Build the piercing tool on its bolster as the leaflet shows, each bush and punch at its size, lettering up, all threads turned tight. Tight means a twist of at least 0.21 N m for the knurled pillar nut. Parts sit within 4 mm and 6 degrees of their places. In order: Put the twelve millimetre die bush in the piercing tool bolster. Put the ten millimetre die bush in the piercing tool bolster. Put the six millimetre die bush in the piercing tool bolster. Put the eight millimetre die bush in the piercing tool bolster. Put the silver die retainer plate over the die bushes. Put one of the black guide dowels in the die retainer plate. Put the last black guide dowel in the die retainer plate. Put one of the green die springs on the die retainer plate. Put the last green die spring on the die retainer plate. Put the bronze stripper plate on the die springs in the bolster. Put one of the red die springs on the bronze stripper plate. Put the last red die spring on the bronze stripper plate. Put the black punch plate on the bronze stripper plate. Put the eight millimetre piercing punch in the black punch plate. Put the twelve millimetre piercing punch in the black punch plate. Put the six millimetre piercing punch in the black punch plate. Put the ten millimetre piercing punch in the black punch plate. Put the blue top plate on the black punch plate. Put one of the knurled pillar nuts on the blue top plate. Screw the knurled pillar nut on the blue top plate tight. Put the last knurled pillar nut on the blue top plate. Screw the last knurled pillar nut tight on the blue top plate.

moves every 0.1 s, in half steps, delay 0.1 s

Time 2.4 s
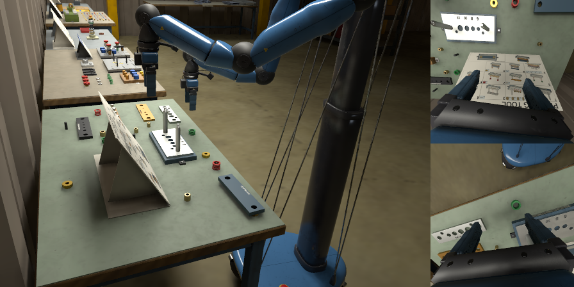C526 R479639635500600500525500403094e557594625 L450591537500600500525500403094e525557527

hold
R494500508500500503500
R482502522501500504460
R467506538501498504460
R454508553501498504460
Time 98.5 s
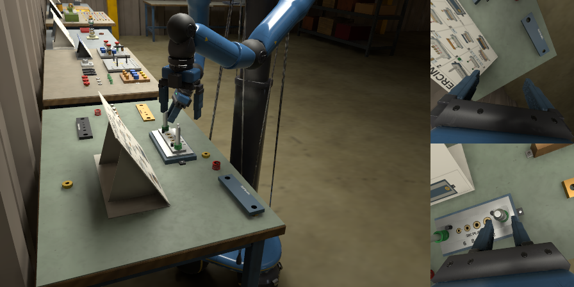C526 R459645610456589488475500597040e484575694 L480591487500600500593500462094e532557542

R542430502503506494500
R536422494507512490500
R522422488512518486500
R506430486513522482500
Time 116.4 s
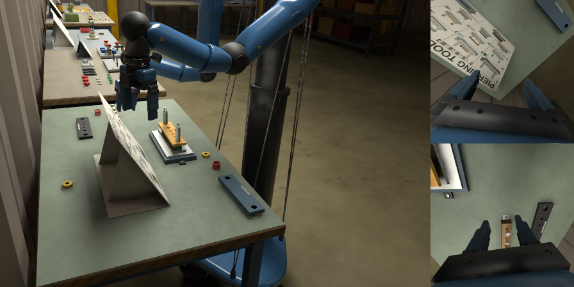C526 R407640617485599507417491445054e495596628 L451591485500600500579500439094e516557524

R420504576508494503500
R422504577508492503500
R426506579508492503500
R427508580507494502500
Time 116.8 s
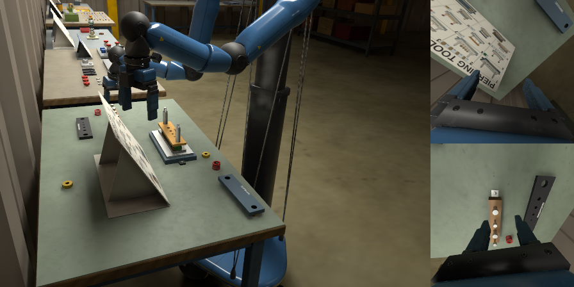C526 R390641633483598511420493440054e481595627 L451591485500600500579500439094e516557524

R429510582507494502500
R430514583506492500500
R433518584506492500500
R439524581507494499500
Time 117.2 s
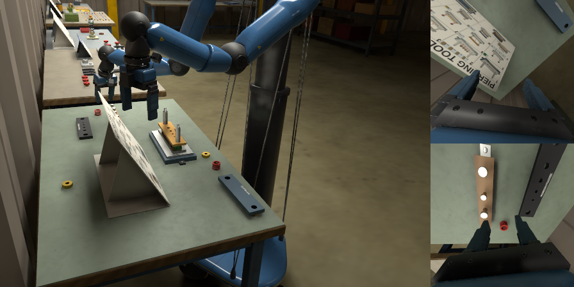C526 R374643652482597514424495435054e466591631 L451591485500600500579500439094e516557524

R446530574507494499500
R455536558506492500500
R466540542503494500500
R481538523503496500500
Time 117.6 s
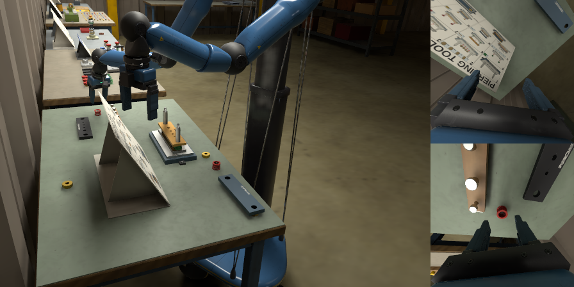C526 R363651667482597517427499431054e452585637 L451591485500600500579500439094e516557524

R490532509503496500500
R497520500
hold
R501500499
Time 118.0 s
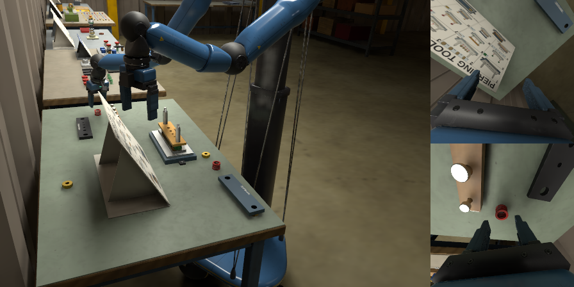C526 R361656669482597518429500430054e447582640 L451591485500600500579500439094e516557524

hold
R500504500500500500491
R500520500
R499534501
R499536501
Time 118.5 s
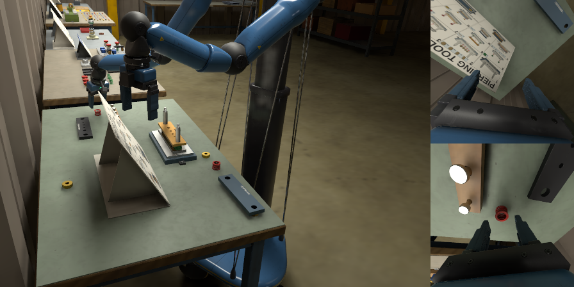C526 R361658669482597518429500430054e446581640 L451591485500600500579500439094e516557524

R500532500
R500522500
R501514499
R501506499
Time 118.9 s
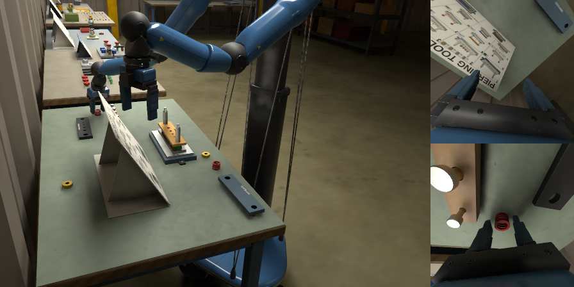C526 R361666669482597518429500430045e443579640 L451591485500600500579500439094e516557524

hold
hold
R500500500500500500460
R500500500500500500460
R500498500500500500460
